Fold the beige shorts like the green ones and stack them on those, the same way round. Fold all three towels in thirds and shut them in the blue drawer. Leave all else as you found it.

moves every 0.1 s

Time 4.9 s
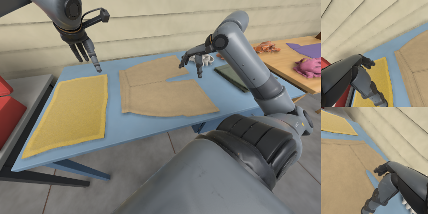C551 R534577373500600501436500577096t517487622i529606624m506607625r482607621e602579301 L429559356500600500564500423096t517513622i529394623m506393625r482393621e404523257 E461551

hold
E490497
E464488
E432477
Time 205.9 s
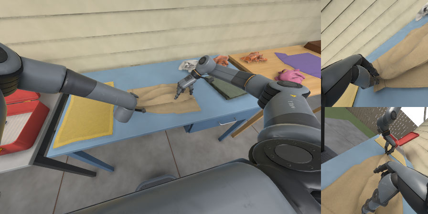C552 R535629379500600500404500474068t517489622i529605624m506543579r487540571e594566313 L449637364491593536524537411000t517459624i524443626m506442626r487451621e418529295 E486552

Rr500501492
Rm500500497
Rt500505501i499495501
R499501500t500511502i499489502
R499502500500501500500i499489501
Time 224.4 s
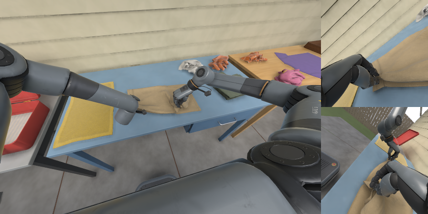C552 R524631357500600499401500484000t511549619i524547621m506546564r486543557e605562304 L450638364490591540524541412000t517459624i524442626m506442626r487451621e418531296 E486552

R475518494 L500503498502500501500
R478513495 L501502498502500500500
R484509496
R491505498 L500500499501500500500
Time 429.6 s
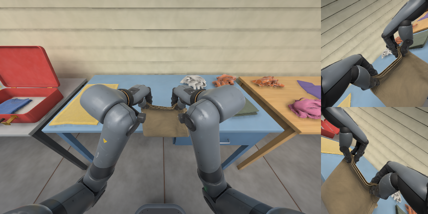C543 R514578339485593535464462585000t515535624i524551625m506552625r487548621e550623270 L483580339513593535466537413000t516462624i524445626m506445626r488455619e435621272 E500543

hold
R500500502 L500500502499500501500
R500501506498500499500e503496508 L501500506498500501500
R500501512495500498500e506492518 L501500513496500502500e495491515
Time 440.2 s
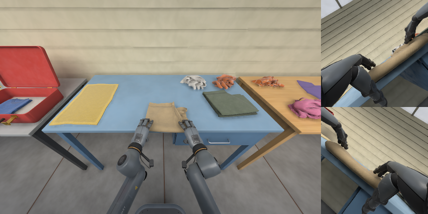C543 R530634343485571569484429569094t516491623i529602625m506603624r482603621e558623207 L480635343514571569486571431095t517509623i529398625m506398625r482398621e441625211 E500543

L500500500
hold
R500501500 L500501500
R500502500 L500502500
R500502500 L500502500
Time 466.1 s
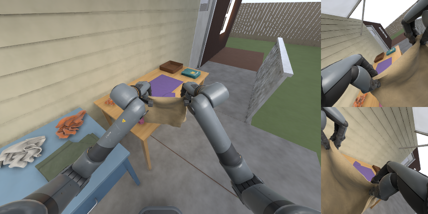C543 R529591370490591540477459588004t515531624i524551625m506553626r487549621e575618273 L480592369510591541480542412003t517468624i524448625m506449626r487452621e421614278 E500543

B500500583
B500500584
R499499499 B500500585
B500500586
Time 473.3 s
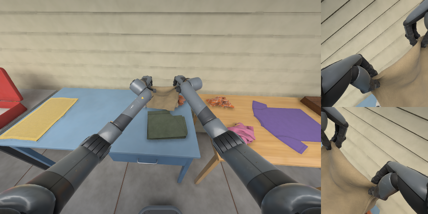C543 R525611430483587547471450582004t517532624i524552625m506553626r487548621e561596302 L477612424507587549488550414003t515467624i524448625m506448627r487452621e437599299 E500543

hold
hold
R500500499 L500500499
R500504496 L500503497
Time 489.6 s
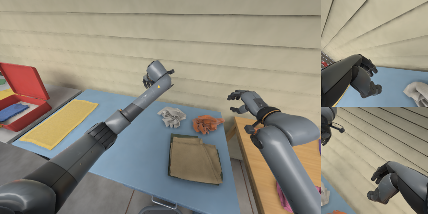C543 R581584349494575566493433574030t517523624i526570624m506570625r485570621e601611224 L484599401502599517551514415036t517479623i526427624m506427625r485427621e444589306 E500543

R500505500e500505500 L500505500e500506500
R500510500e501511500 L500511500e500512500
R500515500e501517500 L500516500e500517500
R500520500e499520499 L500520500e500520500
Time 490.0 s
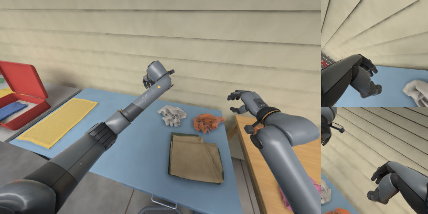C543 R581585349494575566493433574030t517523624i526570624m506570625r485570621e601610224 L484600401502599517551514415036t517479623i526427624m506427625r485427621e444588306 E500543

R500525500e498522497 L500524500e499522499
R500525500e498522498 L500524500e499522499
R500522500e499521499 L500523500e500522499
R500519500e500520500 L500520500e500521500
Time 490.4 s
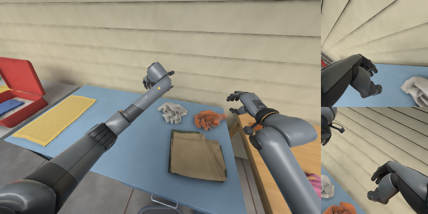C543 R581586349494575566493433574030t517523624i526570624m506570625r485570621e600611223 L484601401502599517552513415036t517479623i526427624m506427625r485427621e444589305 E500543

R500519500e500520500 L500519500e500520500
R500520500e500520499 L500519500e499520500
R500520500e500520500 L500519500e500520500
R500520500e500520500 L499519500e500521500
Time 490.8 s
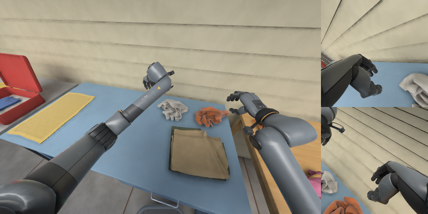C543 R581586349494575566493433574030t517523624i526570624m506570625r485570621e600611223 L484601401502599517551514415036t517479623i526427624m506427625r485427621e444589305 E500543

R500520500e500520499 L500520500e500521500
R500519500e500520500 L500520500e499520500
R500519500e500520500 L500520500e499520500
R500519500e500520499 L500519500e500520500
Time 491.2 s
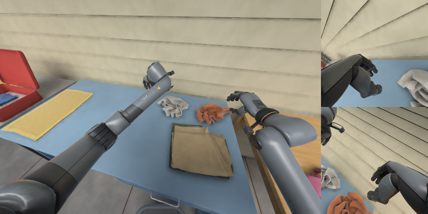C543 R581586349494574566493433574030t517523624i526570624m506570625r485570621e600611223 L484601401502599517551514415036t517479623i526427624m506427625r485427621e443589305 E500543

R500519499e500520499 L500519499e500520500
R500519499e500520499 L500519499e500520500
R500520500e501520500 L500519500e500520500
R499520500e501520500 L500520500e500521500
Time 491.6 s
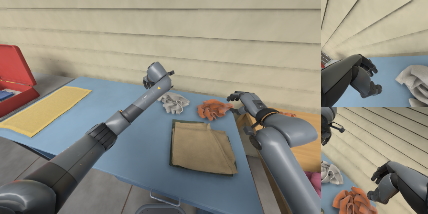C543 R581586349494575566493433574030t517523624i526570624m506570625r485570621e600610223 L484601401502599517551514415036t517479623i526427624m506427625r485427621e444589305 E500543

R499520500e500521500 L500520500e500521500
R500516500e501520502 L500517500e500519501
R500511500e503516503 L500511500e500515502
R500506500e502509502 L499506500e500509501
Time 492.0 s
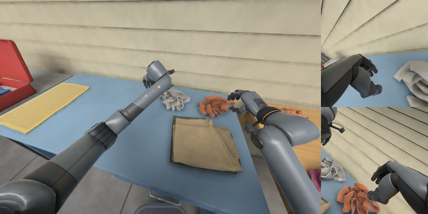C543 R581584349494575566493433574030t517523624i526570624m506570625r485570621e601611224 L484599401502599517551514415036t517479623i526427624m506427625r485427621e444589306 E500543

hold
hold
hold
hold
hold
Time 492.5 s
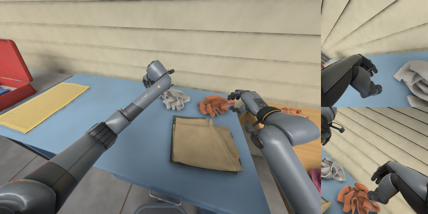C543 R581584349494575566493433574030t517523624i526570624m506570625r485570621e601611224 L483599401502599517551514415036t517479623i526427624m506427625r485427621e444589306 E500543

L498500500
R501500499 L496500499 B500500496
R503500497 L494500499500499500500 B500500492
R506500495500501500500 L494500499 B500500487
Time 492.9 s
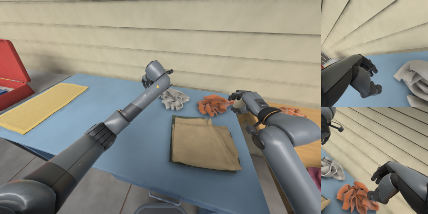C543 R582584348494575566493433574030t517523624i526570624m506570625r485570621e601611224 L482599401502599517552513416036t517479623i526427624m506427625r485427621e443590305 E500543

R508500495501502500500e505492490 L493500499500499500500 B500500484
R508499495501502500500e511486487 L489500499500498500500 B500500482
R506500495500502500500e511486489 L484499499500497500500 B500500480
R504500497e507490492 L480500498500497500500 B500500479
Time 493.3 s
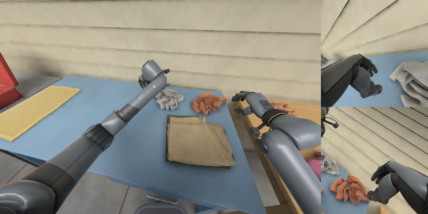C543 R585584347496574567496433574030t517523624i526570624m506570625r485570621e604606219 L476599401501599517555513417036t517479623i526427624m506427625r485427621e439591304 E500543

R503500498e504493495 L477501497500496500500 B500500478
Re502496497 L476500496500496500500 B500500479
L475500496500496500500 B500500480
R499500500 L476500496500496500500 B500500482
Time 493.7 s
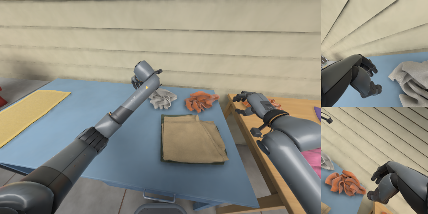C543 R586584346496574567496433574030t517523624i526570624m506570625r485570621e606604218 L466599399500598517560514421036t517479623i526427624m506427625r485427621e434593302 E500543

R497500501e497505504 L477500496500496500500 B500500483
R496499503e495508507 L479500496500497500500 B500500486
R495500504500499500500e493510509 L481500496500497501500 B500500490
R494500504500498500500e493510509 L484501497500497501500 B500500494
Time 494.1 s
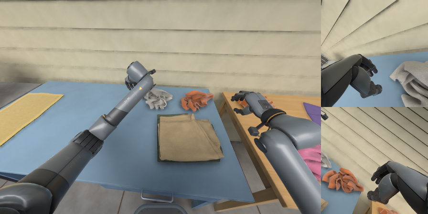C543 R584584348495574567495433574030t517523624i526570624m506570625r485570621e604607220 L457599397499598517563514424036t517479623i526427624m506427625r485427621e430595301 E500543

R493500505500498500500e495508510 L486500497500498500500
R493500504e497506508 L489499498
R494500503500499500500e497504507 L492500498500499500500
R496500502e495506506 L495501498
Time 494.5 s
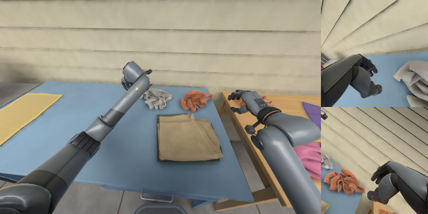C543 R581584349494574567493433574030t517523624i526570624m506570625r485570621e602610223 L453599396499598518565514425036t517479623i526427624m506427625r485427621e428596300 E500543

R499500501e496504504 L498500499500499500500
hold
hold
hold
L502501505499499499500
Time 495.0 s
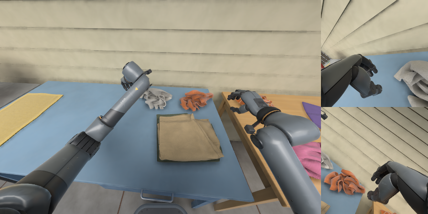C543 R581584349494574567494433574030t517523624i526570624m506570625r485570621e601611224 L452599396499598518565514426036t517479623i526427624m506427625r485427621e427596299 E500543

L504502511498498499500
L507504517497497498500
L509507521496496497500
L509510523495495497500
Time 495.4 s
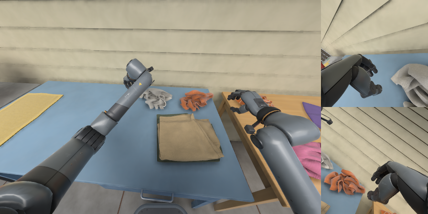C543 R581584349494574567494433574030t517523624i526570624m506570625r485570621e601611224 L455601402501599513569508428036t517479623i526427624m506427625r485427621e434591304 E500543

L508511522494495497500
L507514521495495497500
L505517519496495497500
L504520516497495497500
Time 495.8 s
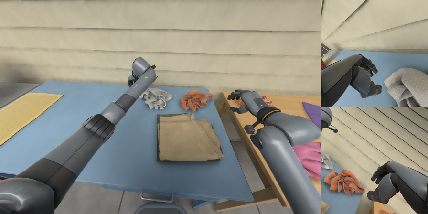C543 R581584349494574567494433574030t517523624i526570624m506570625r485570621e601611224 L458607411505600504575499433036t517479623i526427624m506427625r485427621e444581309 E500543

L502520513498496497500
L501518509499497498500
L501514506499498498500
L500507503500499499500
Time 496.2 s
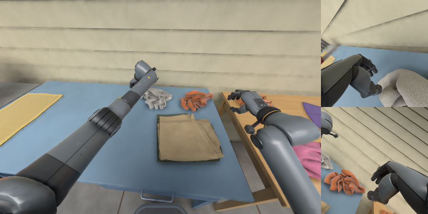C543 R581584349494574567494433574030t517523624i526570624m506570625r485570621e601611224 L459615415508600502578494437036t517479623i526427624m506427625r485427621e451576311 E500543

hold
hold
L500500500
hold
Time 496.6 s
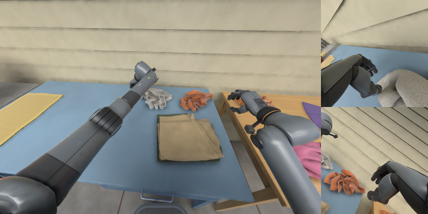C543 R581584349494574567494433574030t517523624i526570624m506570625r485570621e601611224 L459615416508600502578495437036t517479623i526427624m506427625r485427621e451576311 E500543

hold
L500502500
L500506501
L501510503
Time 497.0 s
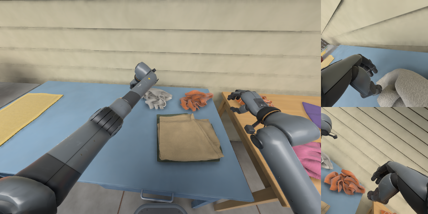C543 R581584349494574567493433574030t517523624i526570624m506570625r485570621e601611224 L459617416508600502578495437036t517479623i526427624m506427625r485427621e451576311 E500543

L501511504
L500510503
L500507502
L500503501
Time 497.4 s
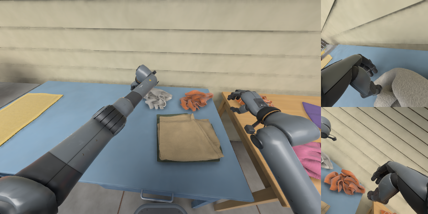C543 R581584349494574567494433574030t517523624i526570624m506570625r485570621e601611224 L459621417508600502578495437036t517479623i526427624m506427625r485427621e454574311 E500543

hold
hold
L500502500
L500505500
L500506500
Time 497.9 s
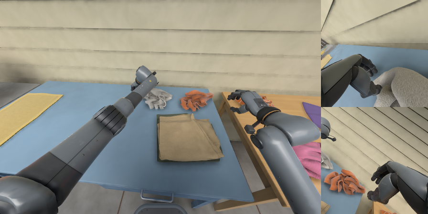C543 R581584349494574567494433574030t517523624i526570624m506570625r485570621e601611224 L459622417508600502578495437036t517479623i526427624m506427625r485427621e455574311 E500543

L500506500
L500505500
L500504500
L500503500
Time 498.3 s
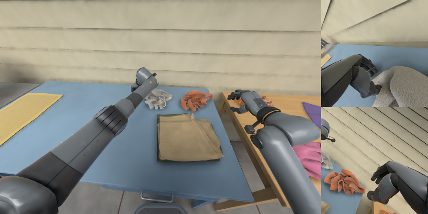C543 R581584349494574567494433574030t517523624i526570624m506570625r485570621e601611224 L459624417508600502578495437036t517480623i526427624m506427625r485427621e456574311 E500543

L500503500
L500503500
L500503500
hold
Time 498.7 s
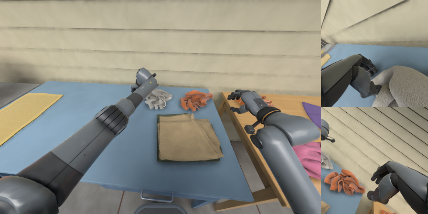C543 R581584349494574567494433574030t517523624i526570624m506570625r485570621e601611224 L459625417508600502578495437036t517480623i526427624m506427625r485427621e456573311 E500543

hold
L500503500
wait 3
L501503500t500495500i500504500m500505500r500504500
L501503499
L502503499t500495500i500504500m500505500r500504500
L501503499t500495500i500504500m500505500r500504500
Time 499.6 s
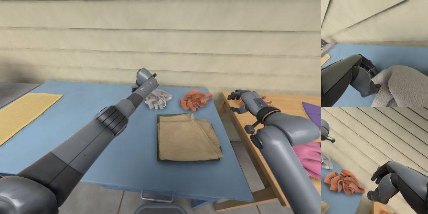C543 R581584349494574567494433574030t517523624i526570624m506570625r485570621e601611224 L460625417509600502578495437029t516477624i526431624m506432625r485431621e456574311 E500543

L501503498i500504500m500505500r500504500
L501504498t501496500i500504500m500505500r500504500
L501504499t500496500i500504500m500505500r500504500
L501503499t500496500i500504500m500505500r500504500
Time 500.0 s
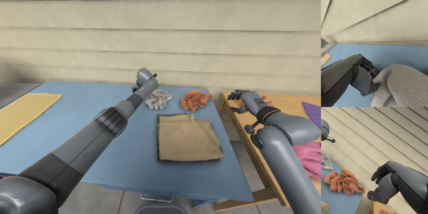C543 R581584349494574567494433574030t517523624i526570624m506570625r485570621e601611224 L460625417509600503578495437020t517473624i525436624m506438625r486435621e455575311 E500543

L502503498t500496500i500504500m500505500r500504500
L501504498t500496500i500504500m500505500r500504500
L501504499t500496500i500504500m500505500r500504500
L501504499t500496500i500504500m500505500r500504500
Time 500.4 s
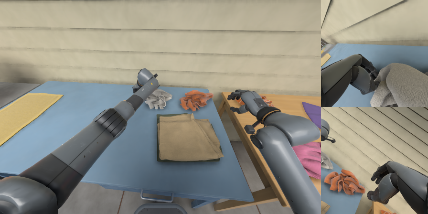C543 R581584349494574567494433574030t517523624i526570624m506570625r485570621e601611224 L461625416509600503578495437010t517468623i525440625m506444625r486440621e455576311 E500543

L501504499t500495500i500505500m500505500r500504500
L501504498t500495500i500505500m500506500r500504500
Lt501495500i500505500m500506499r500504500
Lt500495500i499506500r500505500
